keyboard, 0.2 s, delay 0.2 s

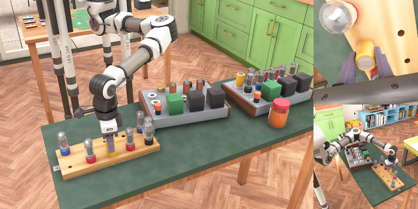R -163 664 783, 0 100 0, -26 0 96, 31. Base. Camera 729, -1 54 84, 100 1 0

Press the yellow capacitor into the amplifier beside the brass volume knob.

> r17 w31 x10
